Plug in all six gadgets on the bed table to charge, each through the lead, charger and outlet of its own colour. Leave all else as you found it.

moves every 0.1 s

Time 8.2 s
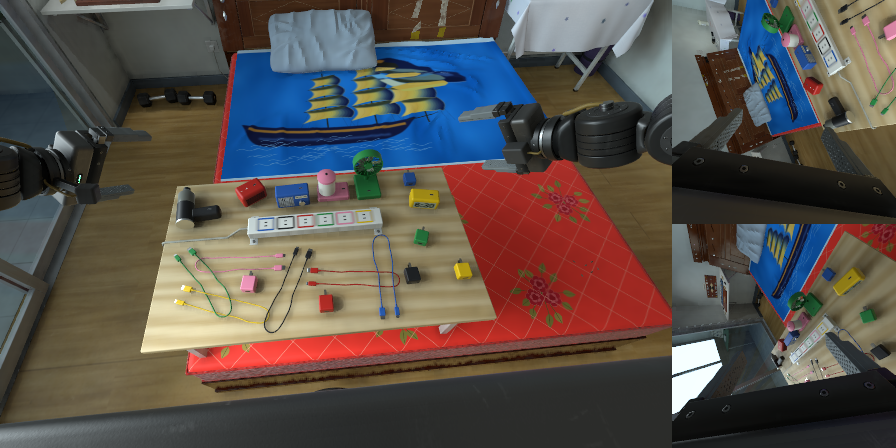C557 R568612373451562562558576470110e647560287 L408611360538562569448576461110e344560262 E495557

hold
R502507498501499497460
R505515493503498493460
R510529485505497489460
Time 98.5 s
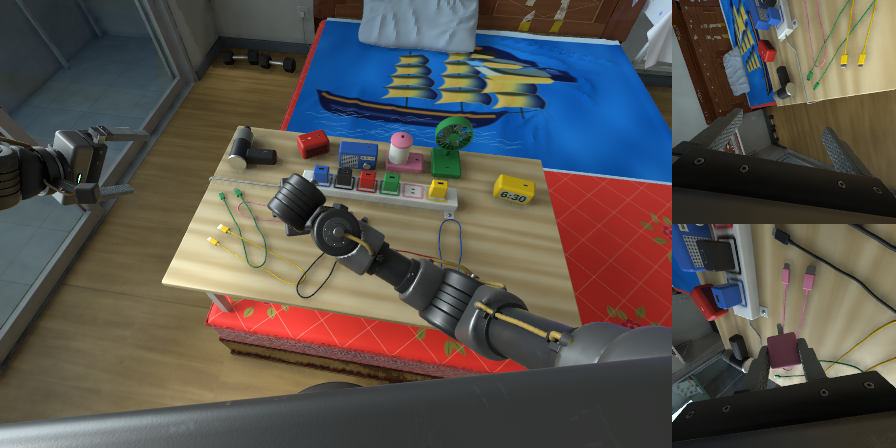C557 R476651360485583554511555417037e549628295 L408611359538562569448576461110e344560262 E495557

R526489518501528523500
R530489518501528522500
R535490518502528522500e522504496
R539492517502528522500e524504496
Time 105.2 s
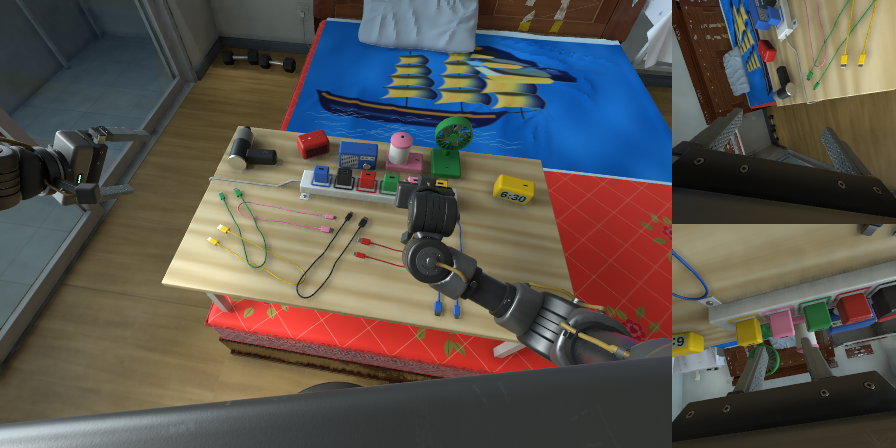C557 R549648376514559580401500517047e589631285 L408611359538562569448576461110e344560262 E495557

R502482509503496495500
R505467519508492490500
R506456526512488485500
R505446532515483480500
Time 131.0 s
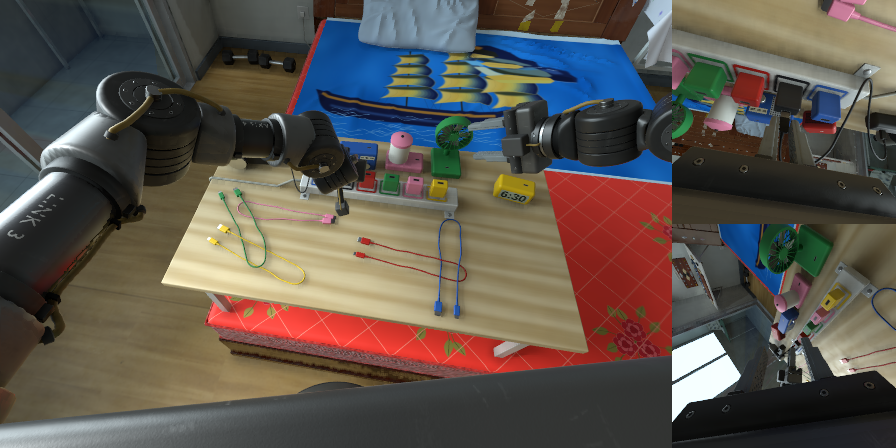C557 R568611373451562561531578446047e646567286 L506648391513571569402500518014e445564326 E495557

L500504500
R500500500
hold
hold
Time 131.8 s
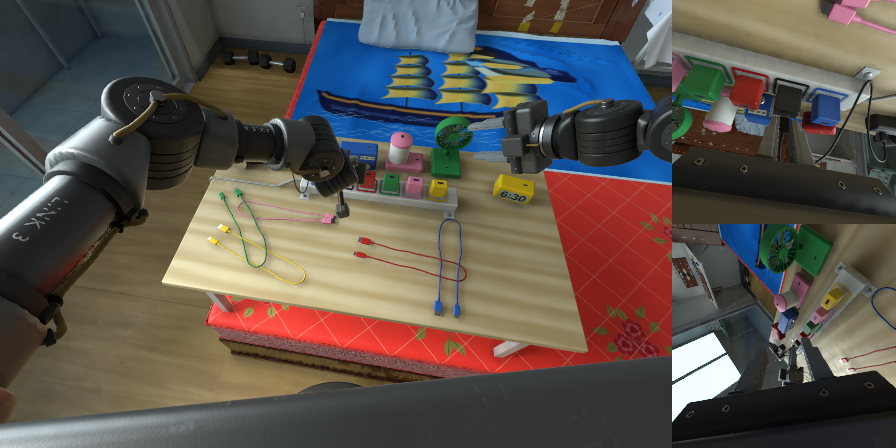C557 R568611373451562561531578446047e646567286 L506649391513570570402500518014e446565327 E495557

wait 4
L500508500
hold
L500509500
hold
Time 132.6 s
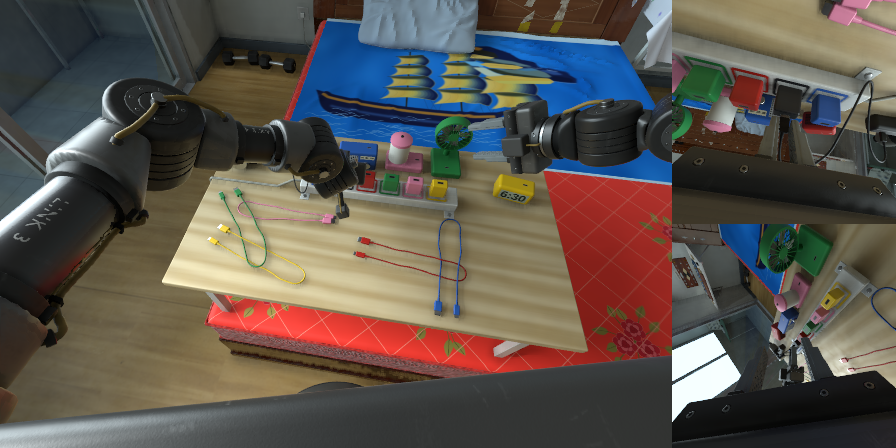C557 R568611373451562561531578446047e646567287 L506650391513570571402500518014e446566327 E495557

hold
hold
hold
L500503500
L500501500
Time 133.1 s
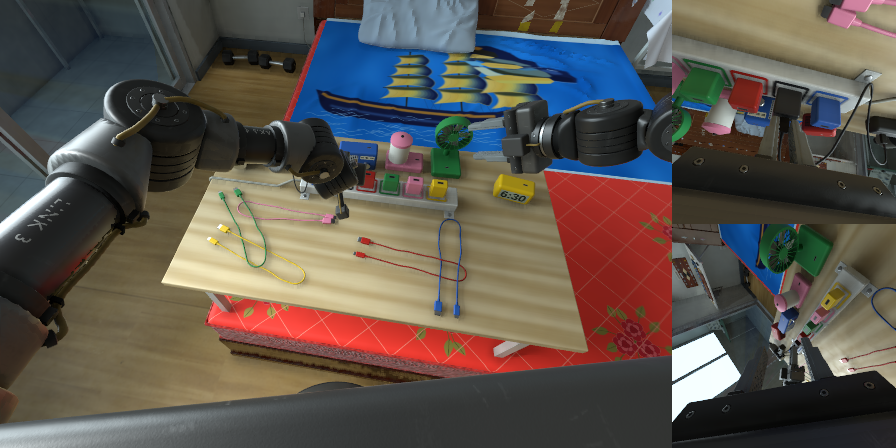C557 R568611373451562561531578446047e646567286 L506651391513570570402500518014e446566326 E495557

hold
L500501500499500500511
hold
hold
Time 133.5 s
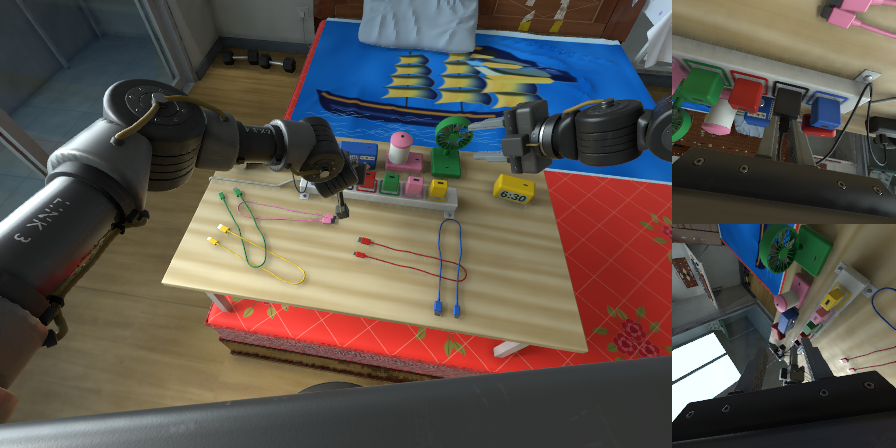C557 R568611373451562561531578446047e646567286 L506651391513571569402500518023e446566326 E495557

hold
hold
L500497497
L499493495
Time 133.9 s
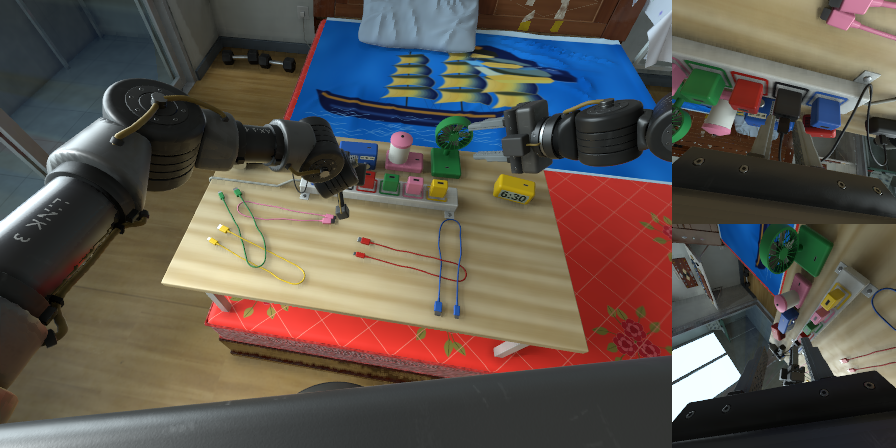C557 R568611373451562561531578446047e646567286 L506650390513571569402500518025e446566326 E495557

L498487491
L497483489
L498478487
L498476487
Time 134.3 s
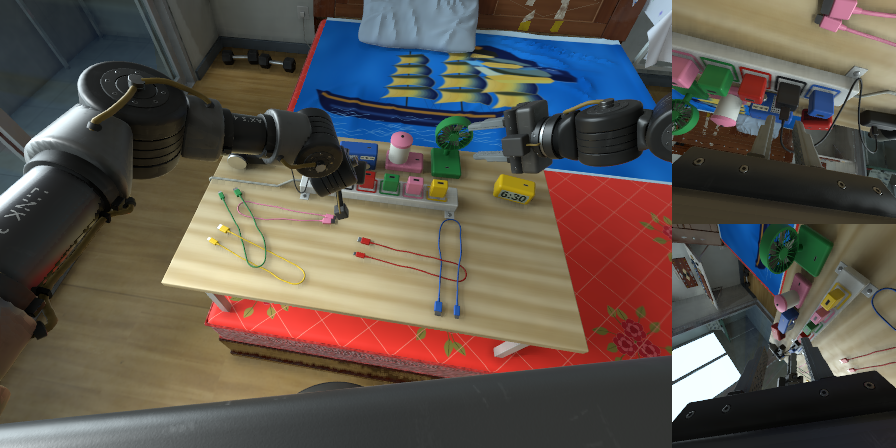C557 R568611373451562561531578446047e646567286 L505643385513571569402500518025e442561327 E495557

L498479490
L499486493
L499493497
hold
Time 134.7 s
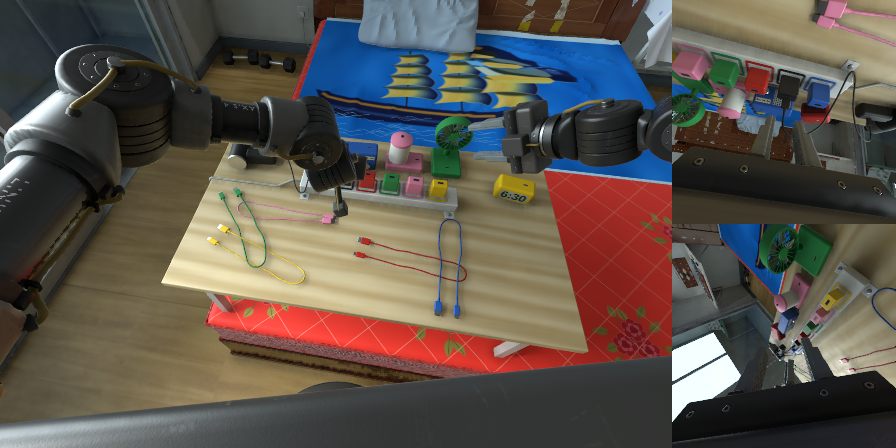C557 R568611373451562561531578446047e646567286 L504638383513571569402500518025e440557328 E495557

hold
hold
L500492499
L500483499
L500479500
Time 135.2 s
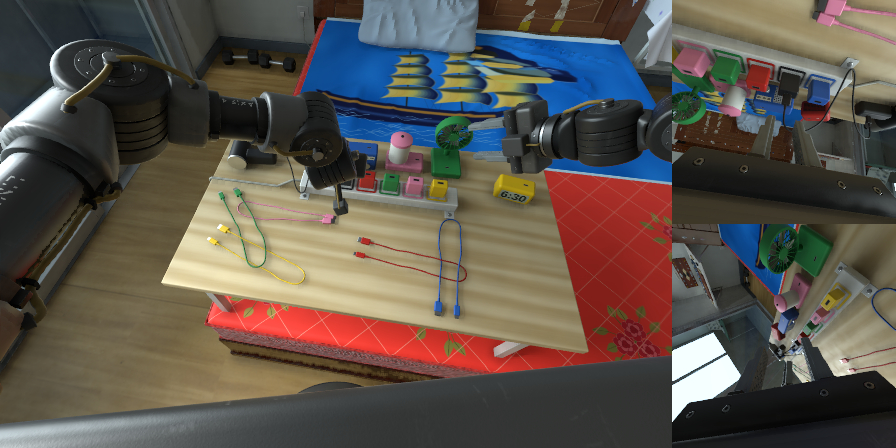C557 R568611373451562561531578446047e646567286 L504635383513571569402500518025e440555328 E495557

L500483500
L499491500
L500496500
hold
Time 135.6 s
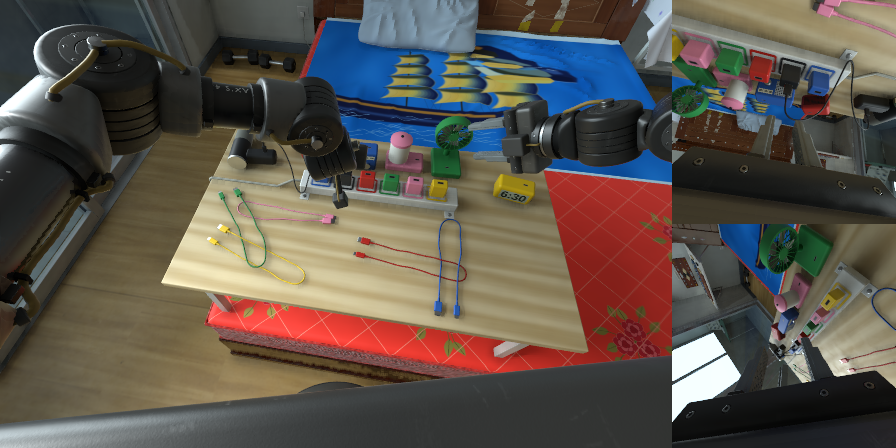C557 R568611373451562561531578446047e646567286 L504631383513571569402500518025e439553328 E495557

hold
hold
B500500497
B500500490
B500500478
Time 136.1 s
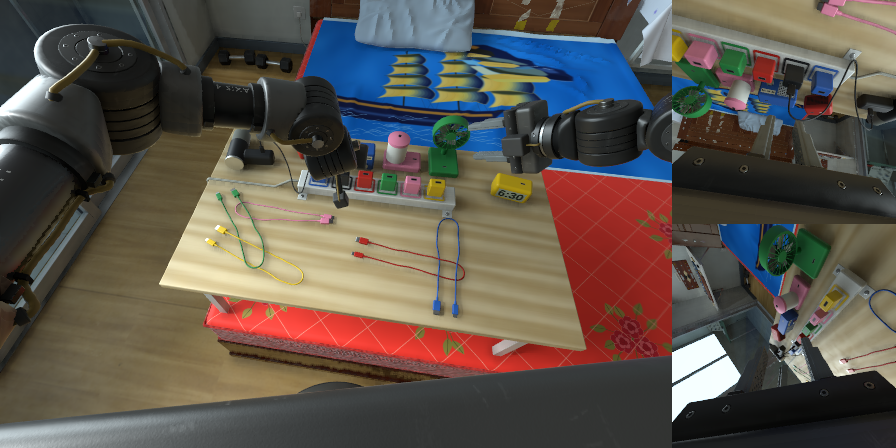C557 R568611373451562561531578446047e646567287 L505631383513571569402501518025e439553328 E495557

R502500499 L501500500 B500500465
B500500453
L502500499 B500500443
L502500499 B500500435
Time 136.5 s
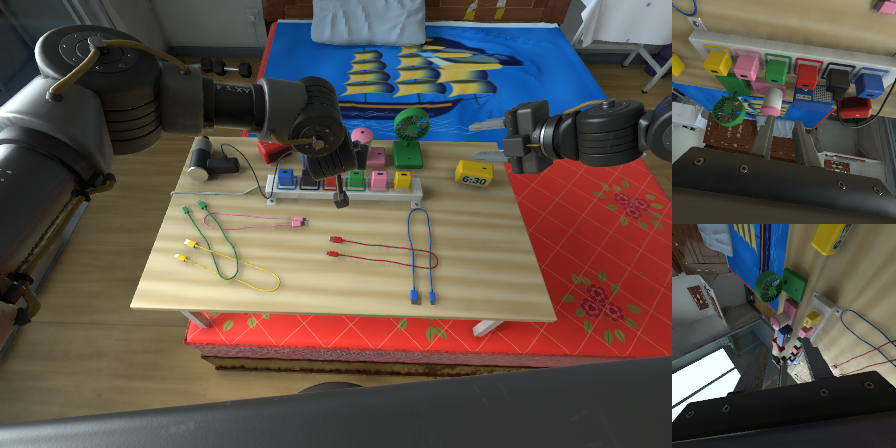C557 R569611372451562561531578446047e645567289 L505631383513571569402500518025e437553327 E495557

R501499499 B500500428
B500500422
L501499499 B500500419
B500500418
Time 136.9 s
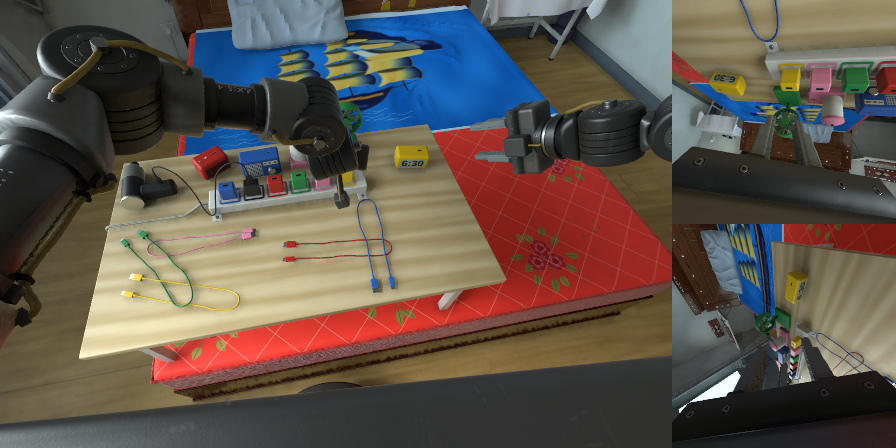C557 R569611372451562561531578446047e644567290 L505631383513571569402500518025e437553326 E495557

B500500417
B500500420
B500500422
B500500429
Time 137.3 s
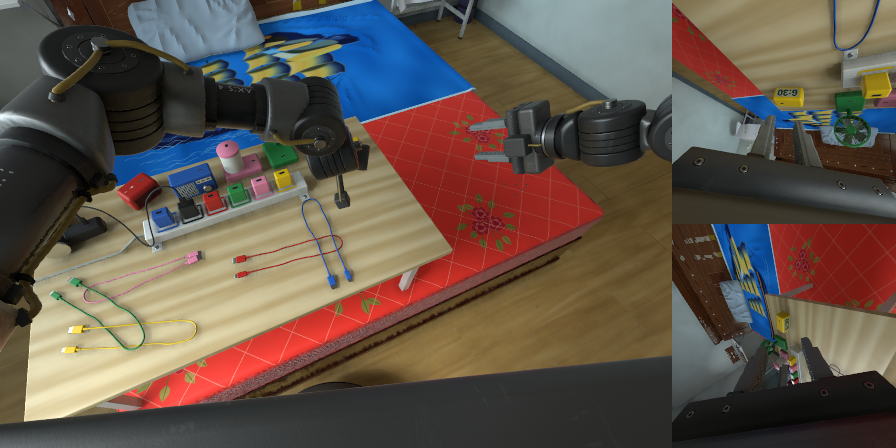C557 R569611372451562561531578446047e645567289 L505631383513571569402500518025e437553326 E495557

B500500437
L498500500 B500500445
R498500500 B500500456
B500500467
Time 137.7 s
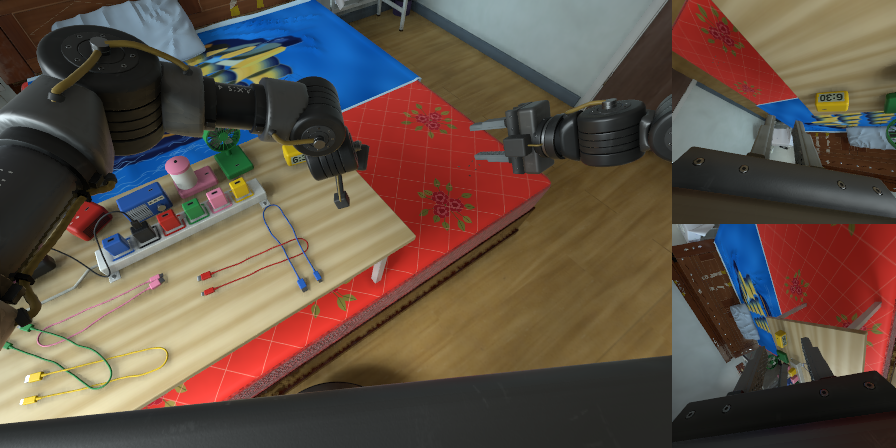C557 R569611372451562561531578446047e645567287 L505631383513571569402500518025e438553327 E495557

L498500500 B500500479
R498500501 B500500491
L497500501
hold
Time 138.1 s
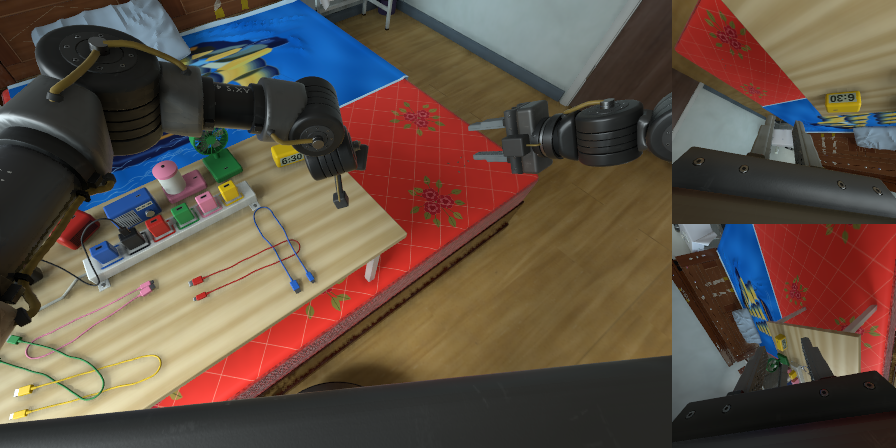C557 R568611373451562561531578446047e646567286 L504631383513571569402500518025e439553328 E495557

L499500500
hold
hold
L500500500 E508498
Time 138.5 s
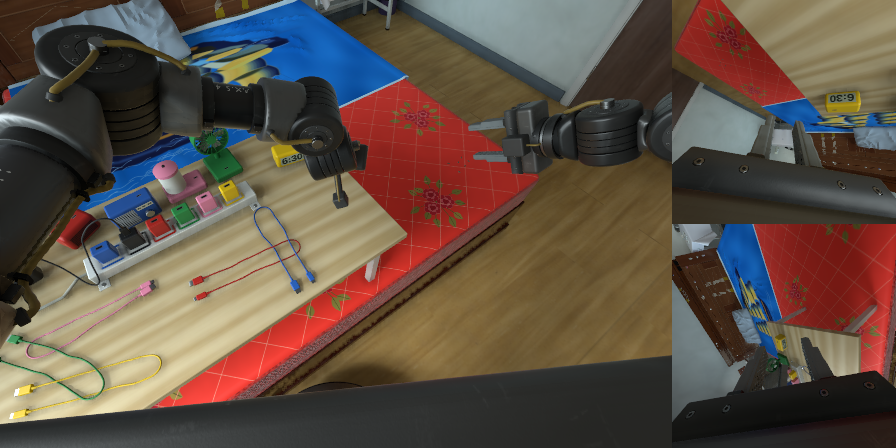C557 R568611373451562561531578446047e646567286 L504631383513571569402500518025e439553328 E495557

E532492
E566484
E597476
E614472
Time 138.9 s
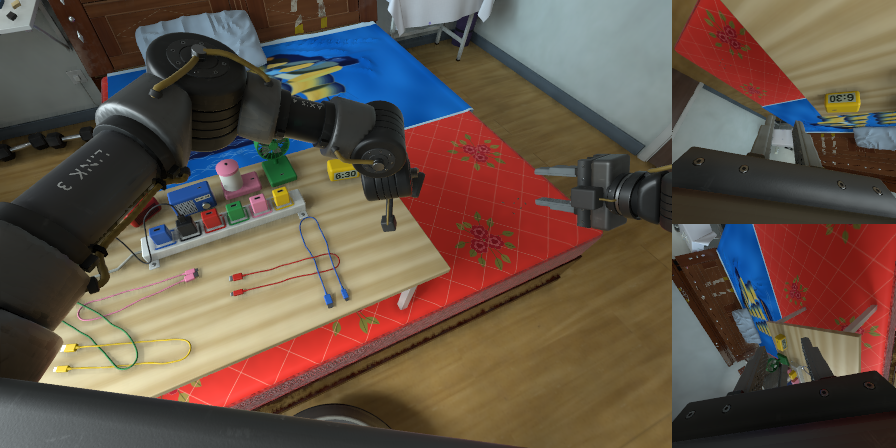C554 R595612355465562570520578440047e654568254 L535632378527571565407500537025e460554337 E507554

E610473
E587479
hold
hold
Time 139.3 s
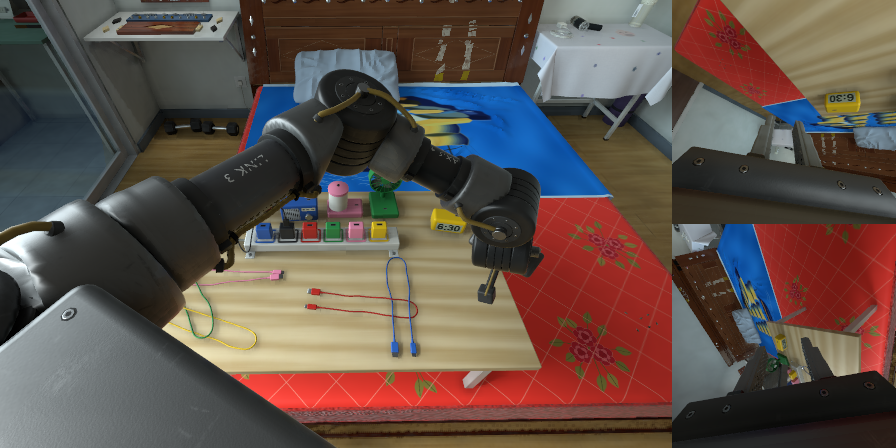C548 R636614305496562578494578438047e649570189 L590633350550571549430500571025e505555343 E530548

hold
hold
hold
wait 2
L493495501498498498500
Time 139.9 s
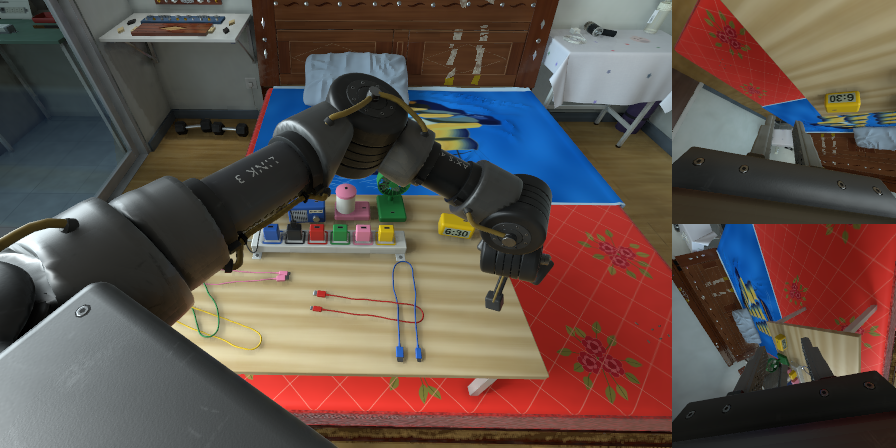C548 R637614302497562578493578438047e648570186 L591633349551571548431501572025e507555343 E531548

L484489502495496496500
L469485505489491491500
L455486507484487486500
L444490508479484484500
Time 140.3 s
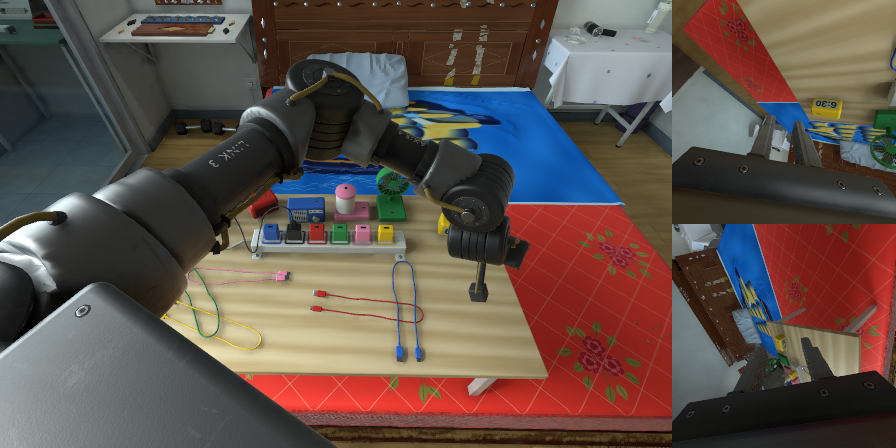C548 R637614302497562578493578438047e648570186 L578628351555571544423522561025e494554352 E531548

L439492508477482483500
L439495508476481484500e423510527
L439498507476482484500e418511520
L440500507475482485500
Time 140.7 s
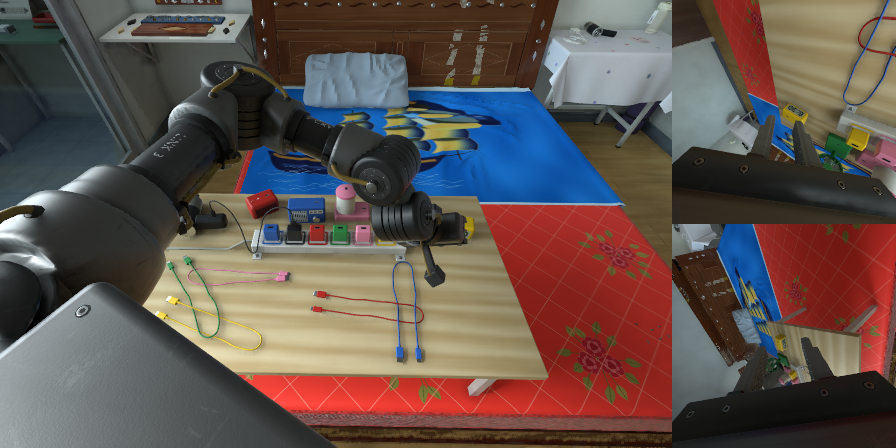C548 R637614302497562578493578438047e648570186 L554626354561571535421554528025e464558363 E531548

L437502508474482486500
L438502508473482486500
L437504508473482487500
L439505507473482488500
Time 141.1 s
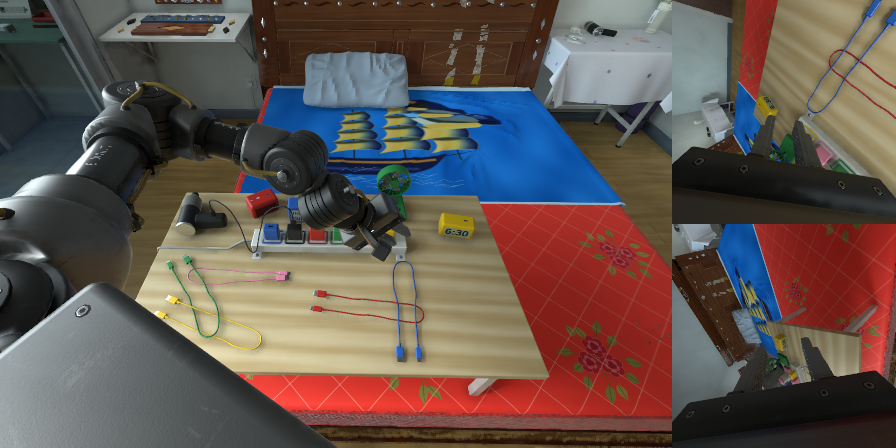C548 R637614302497562578493578438047e649570186 L533627357565571526428569491025e429564362 E531548

L439506507473482489500e420504474
L439508507472482489500e425498469
L440510508472482490500
L440512508472483491500
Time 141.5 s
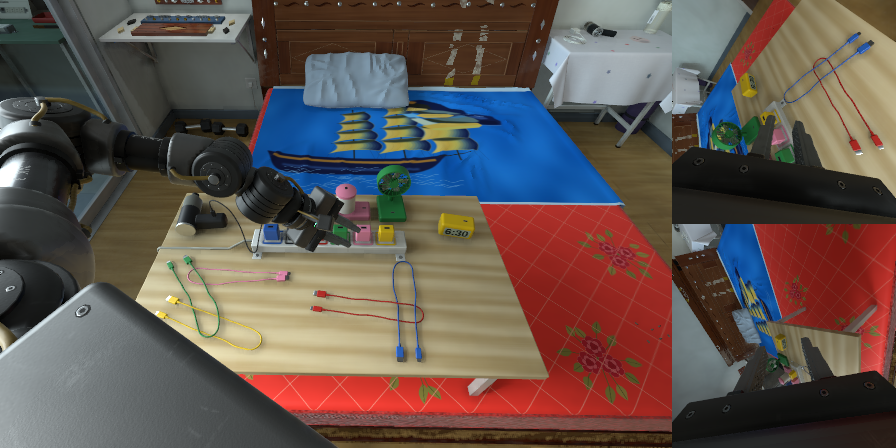C548 R637614302497562578493578438047e649570186 L506630360571569515449565444025e399565351 E531548

L440514508472483492500
L441516507471483493500
L442519507471484494500
L444523508472484495500
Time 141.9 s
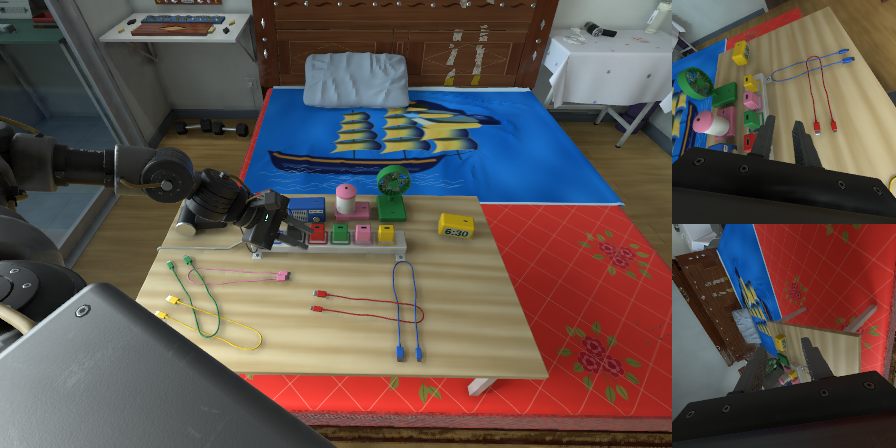C548 R637614302497562578493578438047e649570186 L485636363574567506468544416025e381562338 E531548

L446528507472485496500
L451536506474486497500
L458541505477488497500
L471542504483491498500
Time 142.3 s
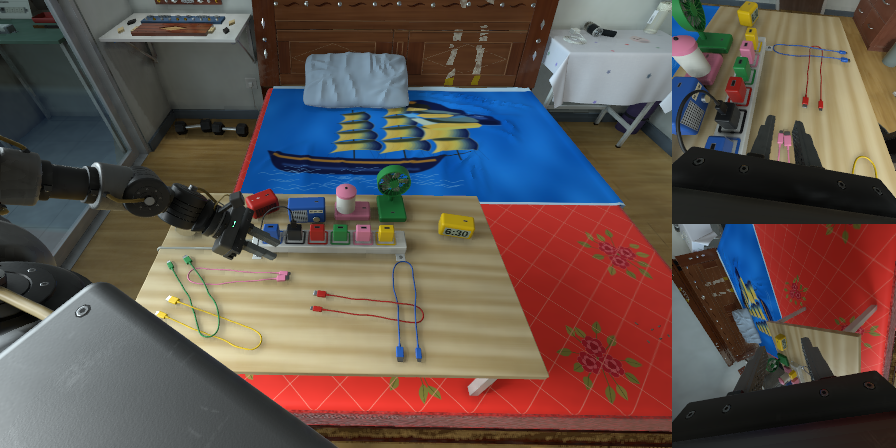C548 R637614302497562578493578438047e649570186 L464651366577564497489508401025e376563333 E531548

L482539503488494499500
L493530501494497500500
L497520500
L500510500
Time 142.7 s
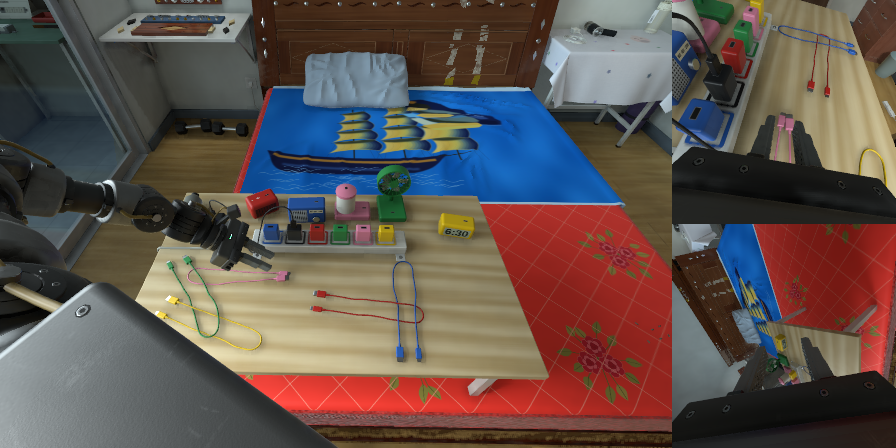C548 R637614302497562578493578438047e649570186 L461662367578563495493500400025e379569335 E531548

L500503500500499500500
hold
L500499500500500500500
hold
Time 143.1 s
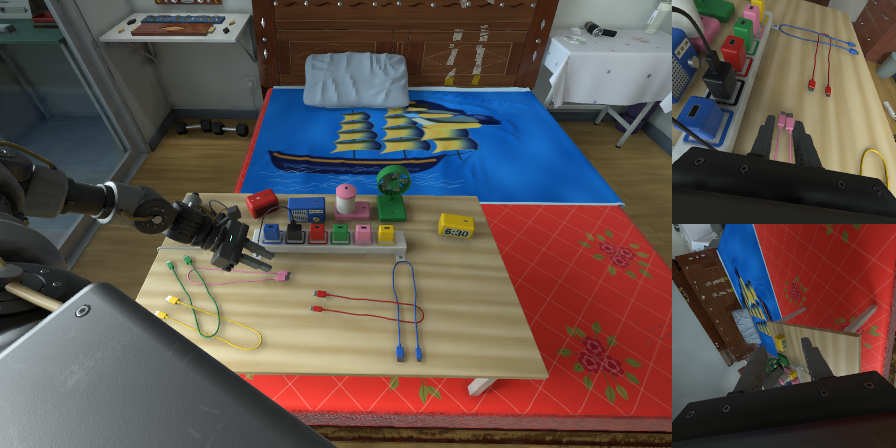C548 R637614302497562578493578438047e649570186 L461663367578563495493500400025e380570335 E531548

hold
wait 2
L499503496500500500488
L498507492
L497513488
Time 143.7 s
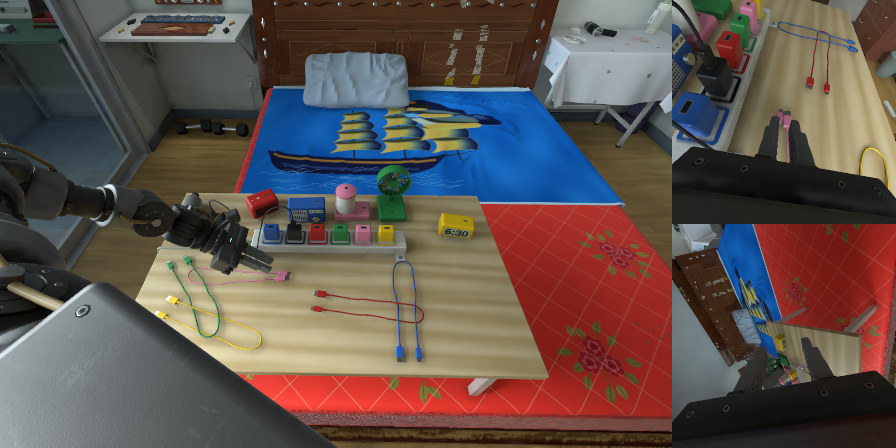C548 R637614302497562578493578438047e649570186 L460664365578563495493500400013e379570335 E531548

L498516488e504504503
L501517491e506507504
L504514496
L504511497
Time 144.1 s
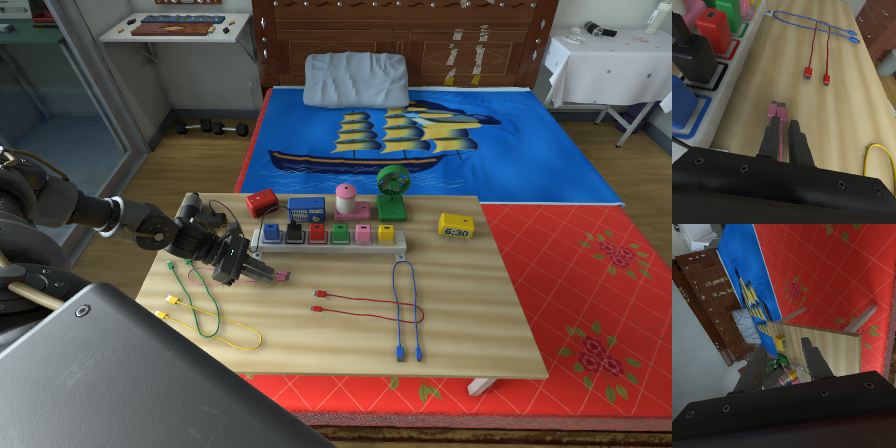C548 R637614302497562578493578438047e649570186 L461670362578563495493500400013e381573336 E531548

L503507499
hold
hold
hold
L500500501500500500487
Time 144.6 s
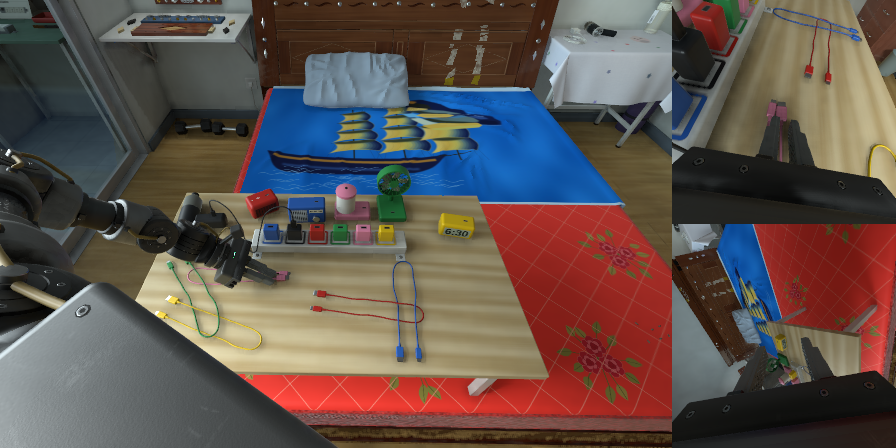C548 R637614302497562578493578438047e649570186 L461672361578563495493500400013e382574337 E531548

hold
hold
hold
L501499498
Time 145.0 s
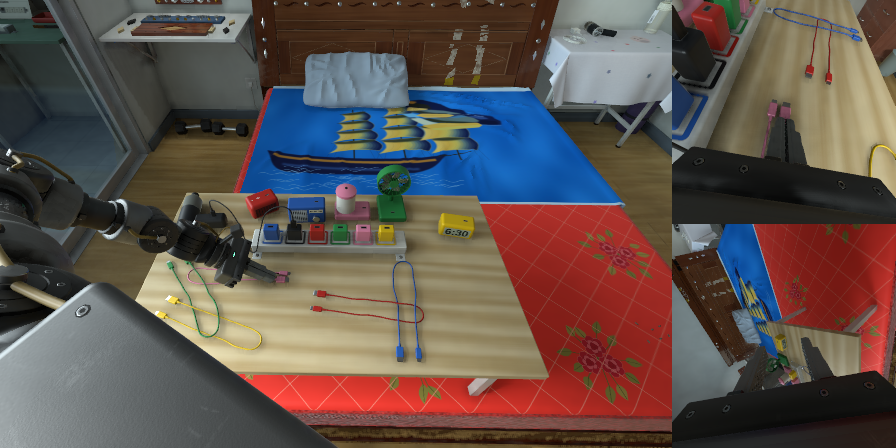C548 R637614302497562578493578438047e649570186 L461672362578563495493500400001e382574337 E531548

L502499496
L505499493
L507499490
L510499488
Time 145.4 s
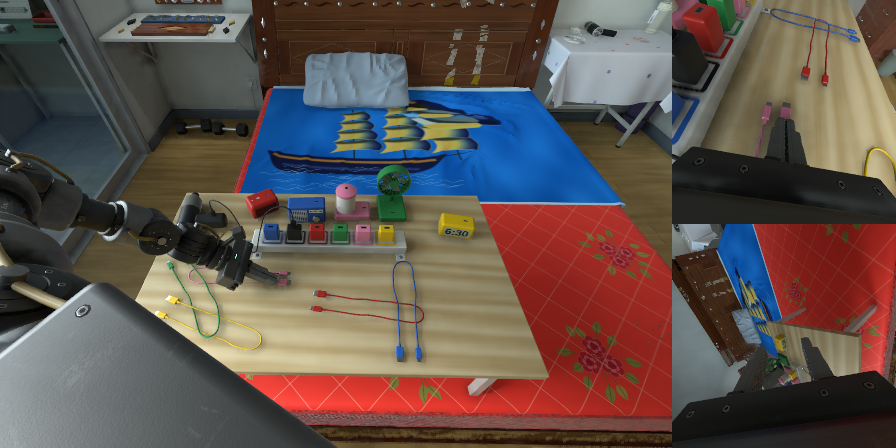C548 R637614302497562578493578438047e649570186 L463671359578563495493500400001e382574336 E531548

L510500489
L509501490
L506501493
L504501495500500500514
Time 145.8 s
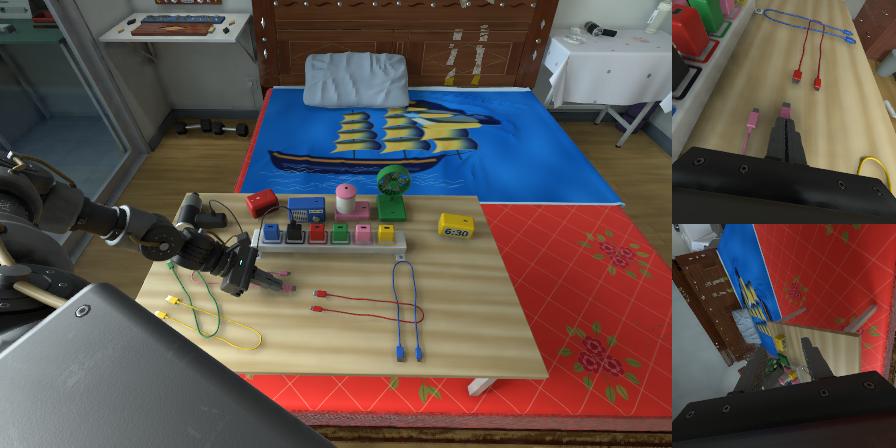C548 R637614302497562578493578438047e649570186 L466672356578563495493500400001e382575336 E531548

L502500498
hold
hold
L500498501
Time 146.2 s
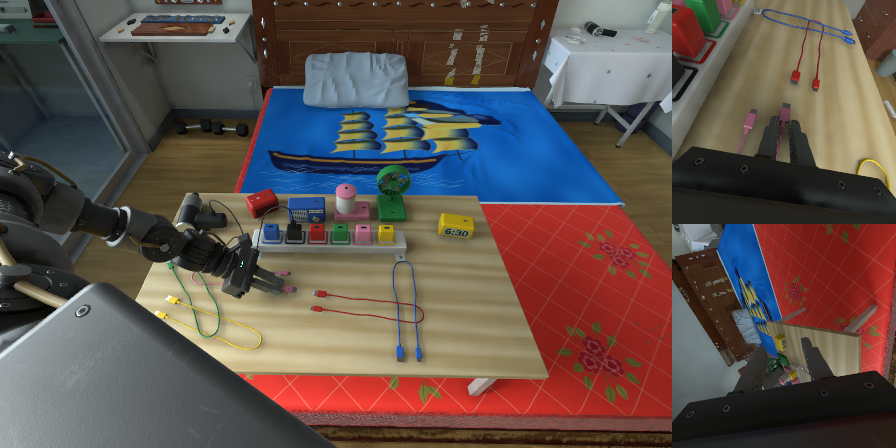C548 R637614302497562578493578438047e649570186 L467672355578563495493500400015e382575336 E531548

L499494502
L497489505
L494486509
L492484514500500500510
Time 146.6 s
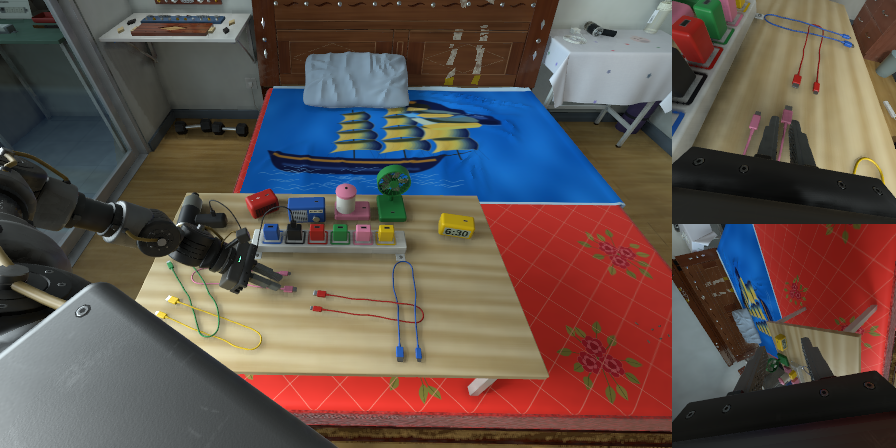C548 R637614302497562578493578438047e649570186 L466668357578563495493500400015e381573336 E531548

L491486518
L491489519
L491492518
L493494514
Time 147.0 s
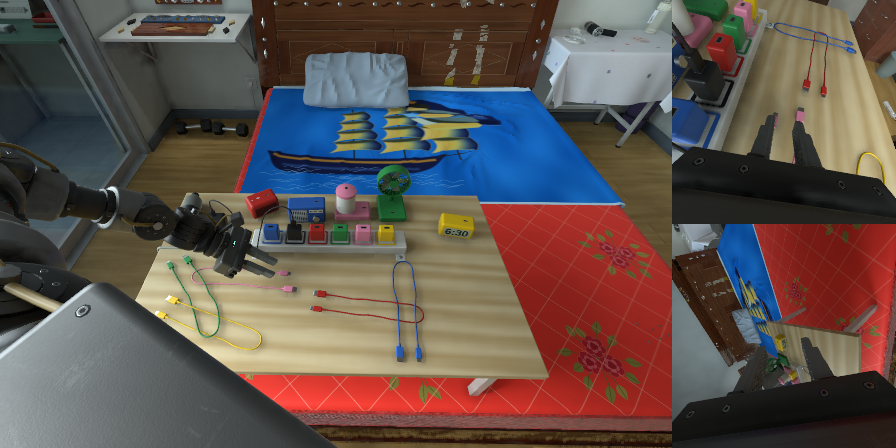C548 R637614302497562578493578438047e649570186 L462663364578563495493500400025e380570335 E531548

L494497510
L497498506
hold
hold
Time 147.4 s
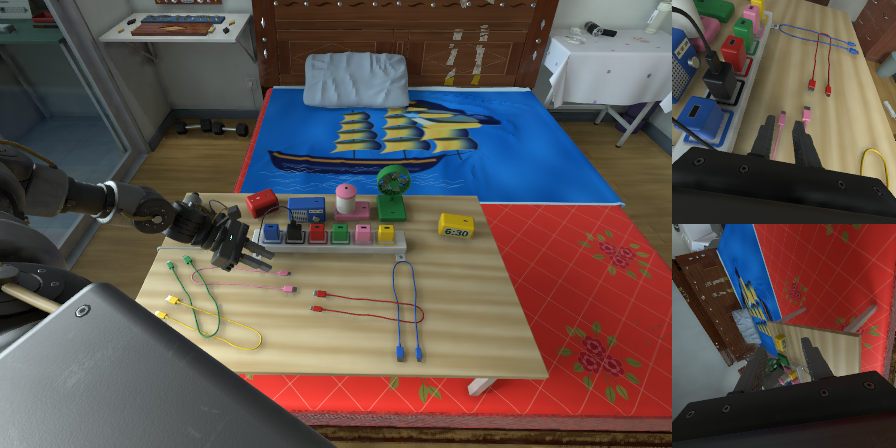C548 R637614302497562578493578438047e649570186 L461663367578563495493500400025e380569336 E531548

hold
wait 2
L503503500500501500500
L506506499500502500500
L510511499500503500500
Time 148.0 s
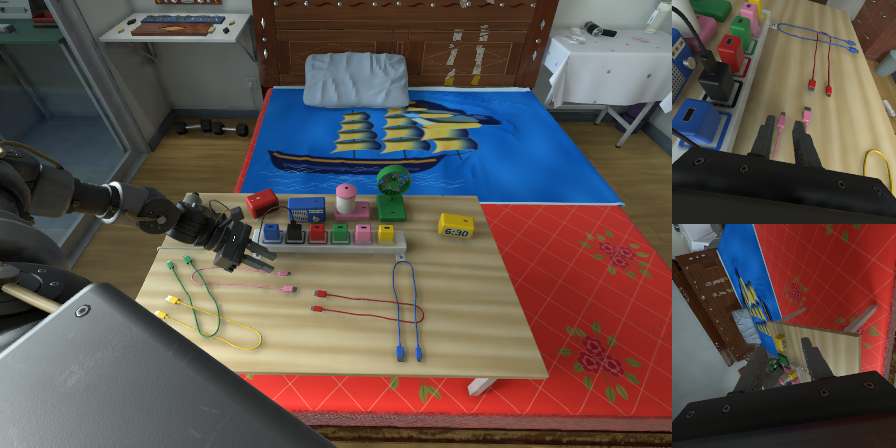C548 R637614302497562578493578438047e649570186 L462664366578563494492500400025e381570337 E531548

L511514499
L511514500500502500500
L509513499
L507510499
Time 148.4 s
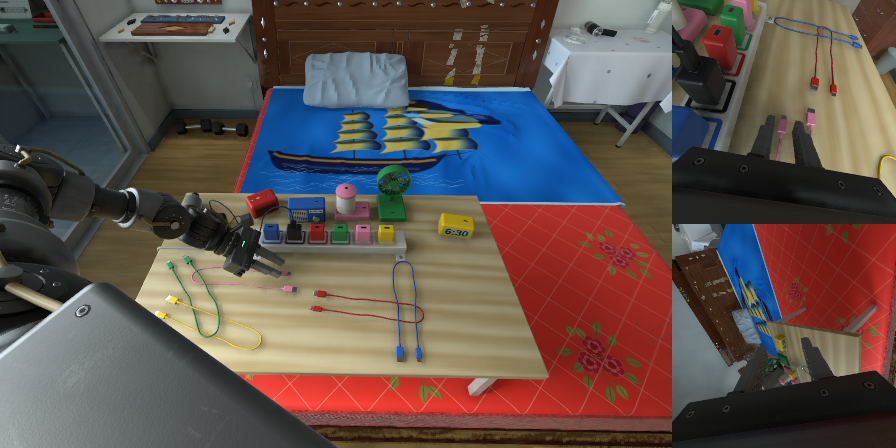C548 R637614302497562578493578438047e649570186 L466670366577563492489500401025e385575339 E531548

L504509499
L503506500
L501504500
L500502500
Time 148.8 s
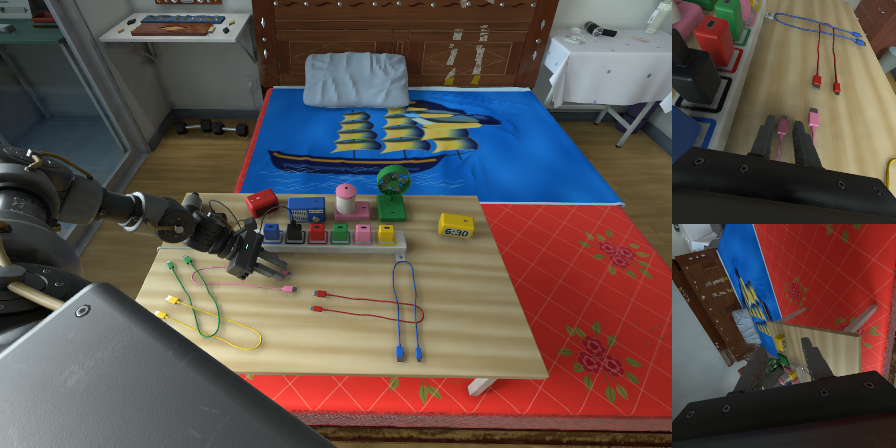C548 R637614302497562578493578438047e649570186 L467672366577563492489500401025e387577340 E531548

L500501500
hold
L500500500500500500475
hold
hold
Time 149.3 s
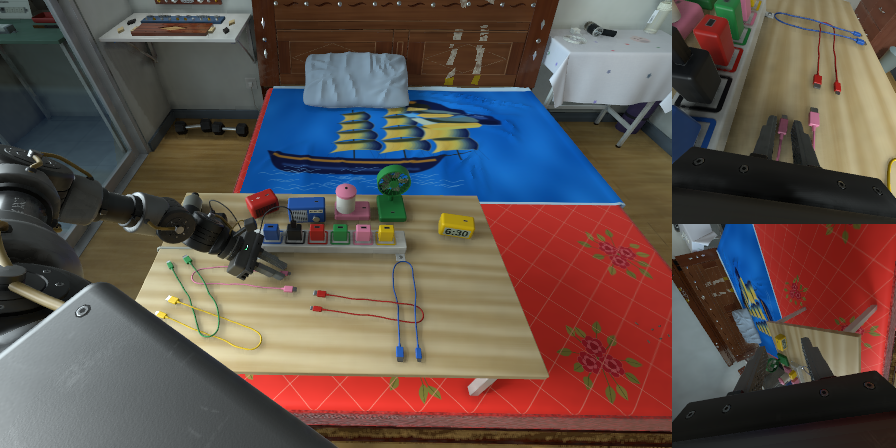C548 R637614302497562578493578438047e649570186 L467672366577563492489500401014e387577340 E531548

hold
hold
hold
L500493500
L501485500
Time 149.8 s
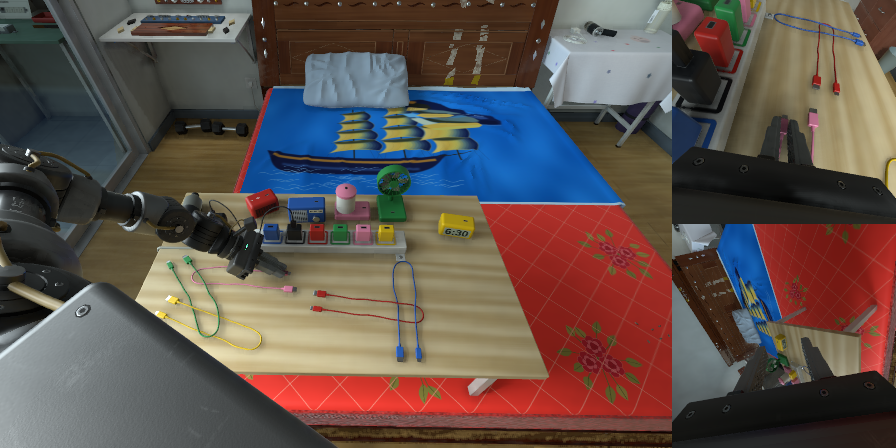C548 R637614302497562578493578438047e649570186 L467671366577563492489500401011e387577340 E531548

L501472501501501501500
L503462501
L507451503503503503500e488471497
L513446504506505505500e491472498
